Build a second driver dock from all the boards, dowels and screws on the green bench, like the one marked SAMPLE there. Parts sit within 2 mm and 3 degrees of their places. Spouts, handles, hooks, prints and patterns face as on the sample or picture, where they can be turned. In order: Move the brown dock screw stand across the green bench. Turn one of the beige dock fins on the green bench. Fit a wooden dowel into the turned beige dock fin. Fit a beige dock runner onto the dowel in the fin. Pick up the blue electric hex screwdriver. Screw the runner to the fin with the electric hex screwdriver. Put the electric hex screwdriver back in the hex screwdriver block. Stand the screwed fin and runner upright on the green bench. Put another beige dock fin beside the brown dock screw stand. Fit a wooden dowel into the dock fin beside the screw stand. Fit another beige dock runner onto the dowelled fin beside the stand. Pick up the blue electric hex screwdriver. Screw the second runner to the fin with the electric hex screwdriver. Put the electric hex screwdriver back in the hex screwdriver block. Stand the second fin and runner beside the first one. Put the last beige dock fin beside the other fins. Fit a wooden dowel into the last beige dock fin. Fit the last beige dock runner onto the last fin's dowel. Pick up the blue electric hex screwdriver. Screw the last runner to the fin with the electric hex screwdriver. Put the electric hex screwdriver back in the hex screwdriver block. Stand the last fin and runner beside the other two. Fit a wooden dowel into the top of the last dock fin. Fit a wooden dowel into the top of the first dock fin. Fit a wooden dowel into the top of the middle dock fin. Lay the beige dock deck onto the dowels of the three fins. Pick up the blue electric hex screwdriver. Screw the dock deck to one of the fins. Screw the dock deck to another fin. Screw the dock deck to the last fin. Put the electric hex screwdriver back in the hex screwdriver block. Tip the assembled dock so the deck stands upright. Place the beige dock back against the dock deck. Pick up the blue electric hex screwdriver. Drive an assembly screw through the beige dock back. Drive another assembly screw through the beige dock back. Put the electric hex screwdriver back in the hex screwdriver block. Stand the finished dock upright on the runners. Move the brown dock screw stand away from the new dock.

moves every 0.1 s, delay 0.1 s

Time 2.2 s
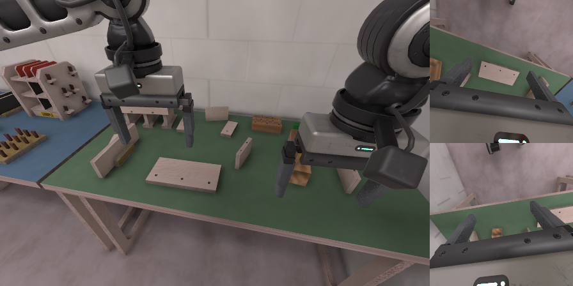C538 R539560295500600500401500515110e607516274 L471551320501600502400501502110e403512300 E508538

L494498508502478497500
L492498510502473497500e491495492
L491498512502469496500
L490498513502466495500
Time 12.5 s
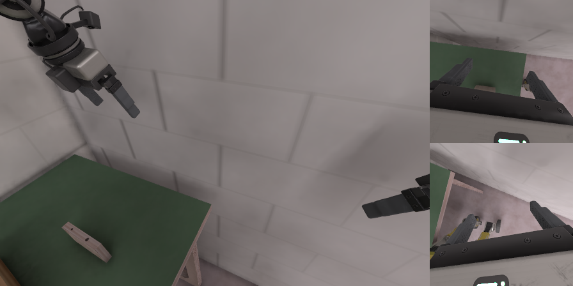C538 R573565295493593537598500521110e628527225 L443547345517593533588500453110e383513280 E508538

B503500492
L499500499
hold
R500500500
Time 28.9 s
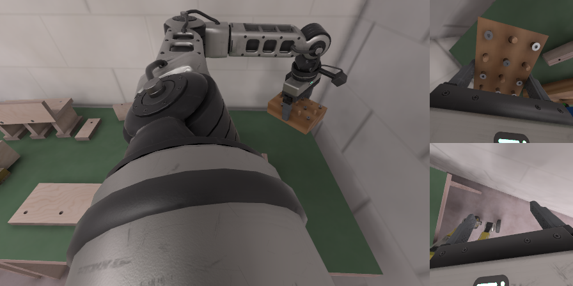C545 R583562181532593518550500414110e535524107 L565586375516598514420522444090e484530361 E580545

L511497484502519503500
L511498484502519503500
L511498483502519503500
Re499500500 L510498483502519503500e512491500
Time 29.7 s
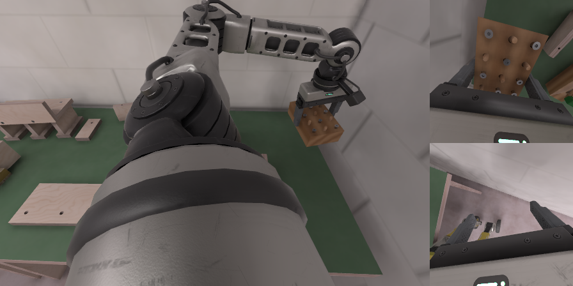C545 R583563181532593518550500414110e535525107 L574586361515598511401515498090e494525361 E580545

L508498483501519503500
L508499483501519503500
L508499483501519503500
L508499483501519502500
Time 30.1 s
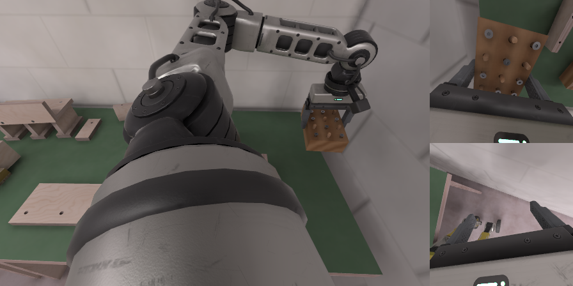C545 R583563181532593518550500414110e535525107 L577587354513599508404510527090e500524360 E580545

L507498483501519502500e513492497
L507498482501519503500
L507498483501519503500
L506499483501519503500
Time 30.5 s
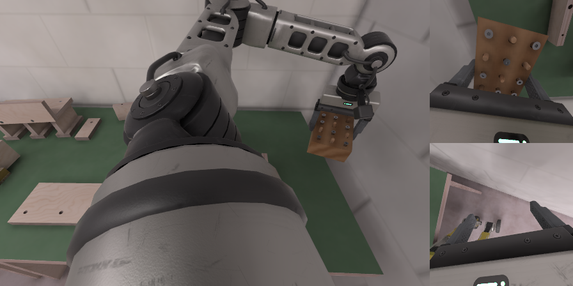C545 R583562181532593518550500414110e535524107 L580586346511599506415506553090e505520359 E580545

L505500483501520502500
L505499482500520502500
L505499483500519502500
L505499483501519503500
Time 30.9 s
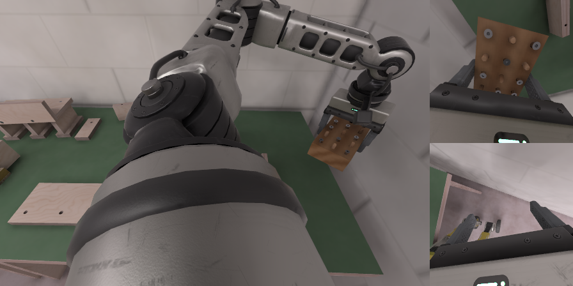C545 R583562181532593518550500414110e535524107 L583586339509600504434503575090e510519358 E580545

L505500483501519503500
L505499483500519502500
L504499483499519502500
L503500483499520503500
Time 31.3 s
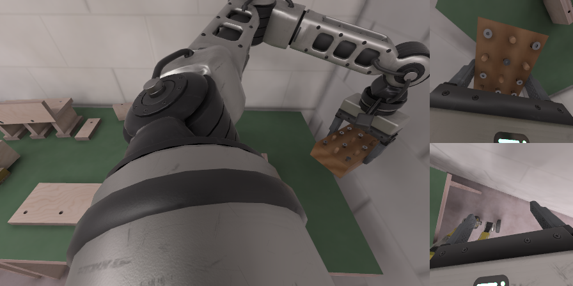C545 R583562181532593518550500414110e535524107 L585587332506600502458500591090e515518356 E580545

L503500483500520503500e514495494
L503499483500519502500e513495494
L502499483500519502500e510495495
L501500485499517502500
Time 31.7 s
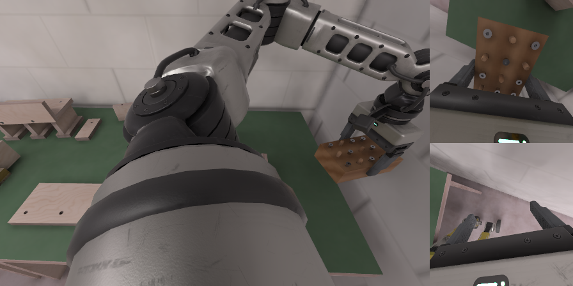C545 R583562181532593518550500414110e535525107 L586587325502600501486499599090e521517354 E580545

L502499487499515502500
L502499491500511501500
L501499495500506501500
hold
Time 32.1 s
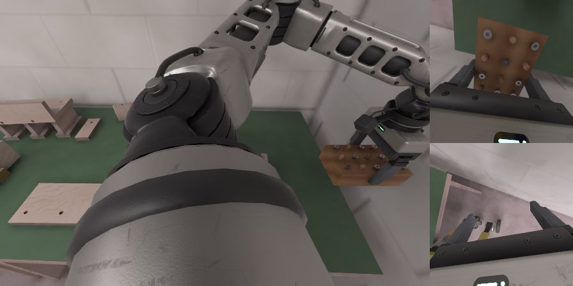C545 R583562181532593518550500414110e535525107 L587588321500600500503500600090e524517352 E580545

L500498499500501500500
hold
hold
hold
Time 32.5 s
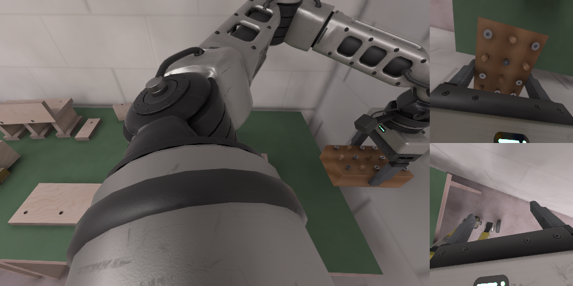C545 R583562181532593518550500414110e535524107 L587588321500600500504500600090e524517352 E580545

B496500501
B489500502
B481500502
B473500503
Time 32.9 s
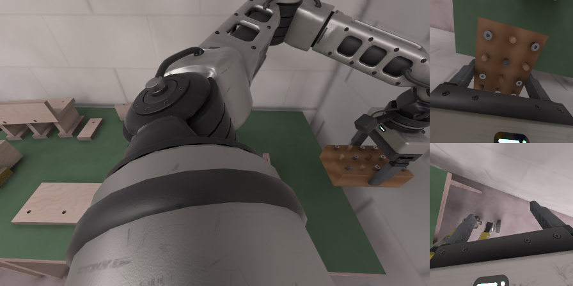C545 R583562182532593518550500414110e535524107 L587588321500600500503500600090e524517352 E580545

B465500504
B458500506
B452500507
B447499507
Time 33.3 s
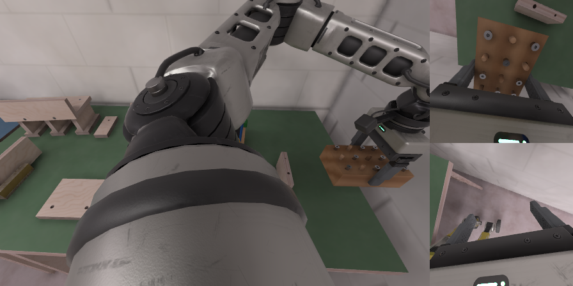C545 R583562181532593518550500414110e535524107 L587588321500600500503500600090e524517352 E580545

B441499507
B437499508
B433500509
B430500510
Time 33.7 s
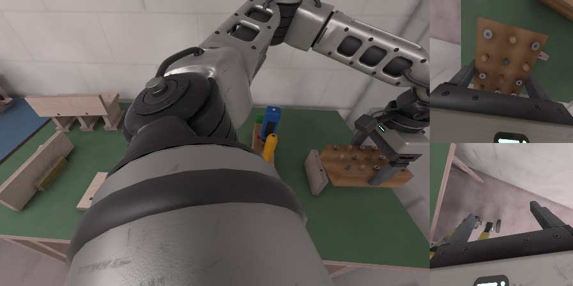C545 R583562182532593518550500414110e535524107 L587588321500600500503500600090e524517352 E580545

B428500510
B428499510
B427499509
B428499509
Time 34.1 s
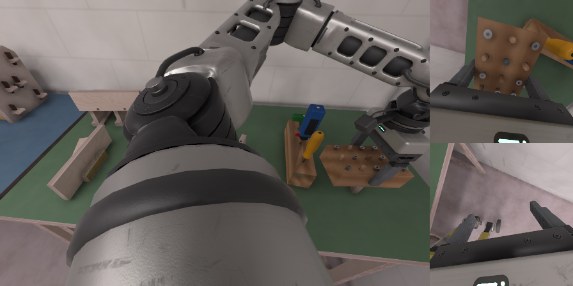C545 R583562181532593518550500414110e535524107 L587588321500600500503500600090e524517352 E580545

B429499509
B432499509
B435500509
B439500508
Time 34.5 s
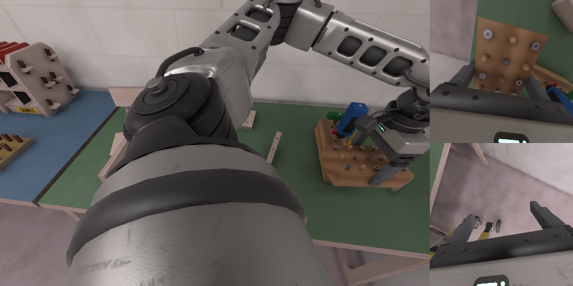C545 R583562181532593518550500414110e535525107 L587588321500600500503500600090e524517353 E580545

B443500508
B449500507
B456500506
B462499505
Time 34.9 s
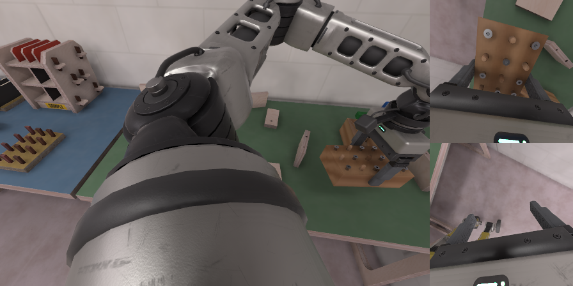C545 R583562181533593518550500413110e535525107 L587588321500600500504500600090e524517352 E580545

B469499504
B477500503
B485500502
B493500501
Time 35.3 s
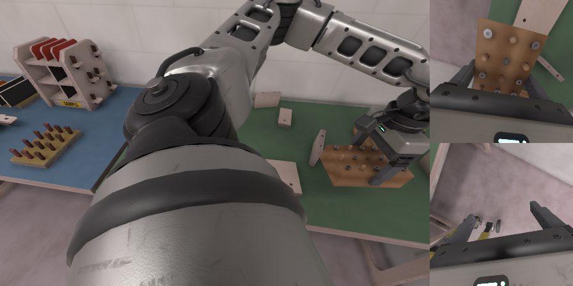C545 R583562181533593518550500413110e535525107 L587588321500600500504500600090e524517352 E580545

B500500503
B506500511
B511500521
L500499501 B516501532
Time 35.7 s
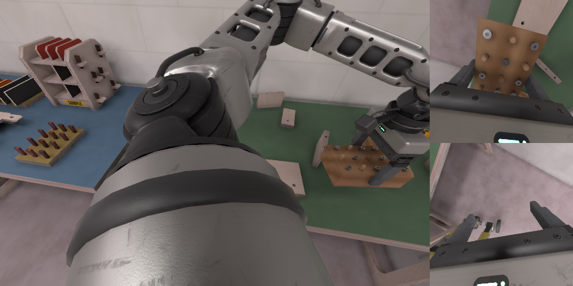C545 R583562181533593519550500414110e535525107 L587588321500600500503500600090e524517352 E580545

B521501542
R501500501 L500499501 B526501551
B530502558
B533502565
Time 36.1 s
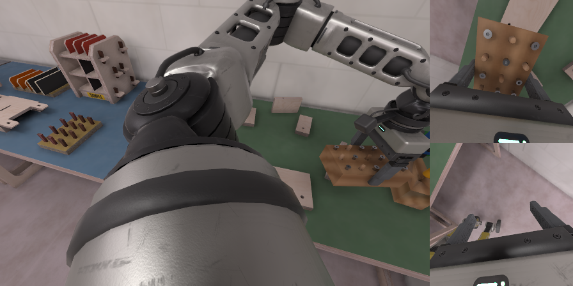C545 R583562182532593519550500414110e535524107 L587588321500600500503500600090e524517353 E580545

R500500501 L499499501 B536502571
B538503576
B540503579
B542503581
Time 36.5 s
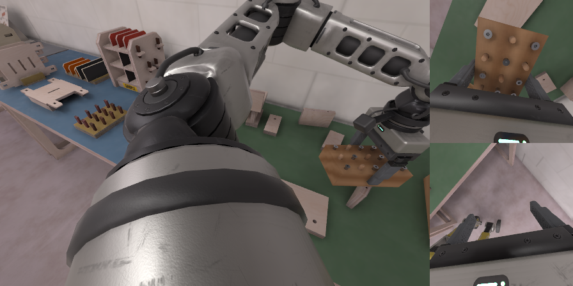C545 R583562182532593518550500414110e535524107 L586588321500600500503500600090e523517353 E580545

B542503582
B542503581
B540503579
B539503576
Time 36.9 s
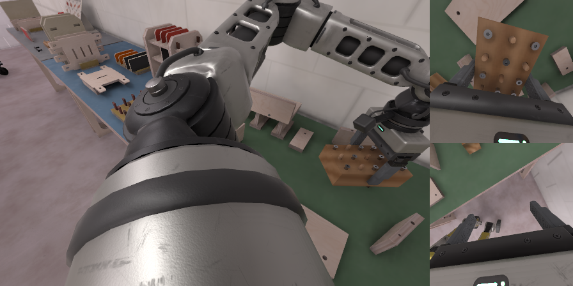C545 R583562182532593518550500414110e535524107 L586588321500600500503500600090e523517353 E580545

B536503572
B534502566
B530502559
B526501551
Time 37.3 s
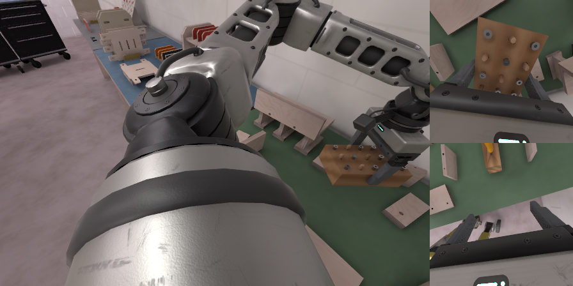C545 R583562182532593518550500414110e535524107 L586588321500600500503500600090e523517353 E580545

L500498499 B522501543
B517500533
R499500499 B512500523
B506500513
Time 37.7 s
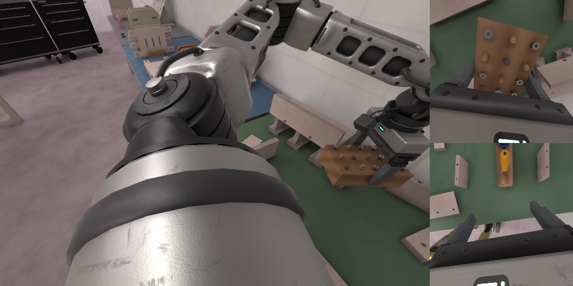C545 R583562182532593518550500414110e535524107 L586588321500600500503500600090e523517352 E580545

R498499498 L500498499
L500498499
hold
hold
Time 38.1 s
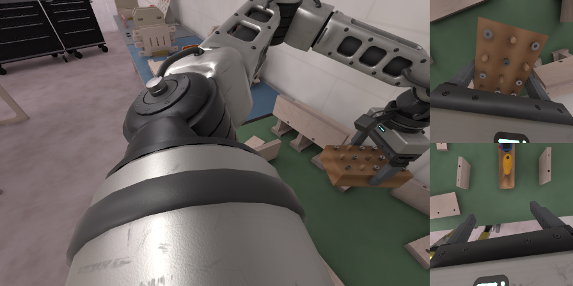C545 R583562181532593518550500414110e535525107 L587588321500600500503500600090e524517352 E580545

hold
R500500500
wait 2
E494501
E477502
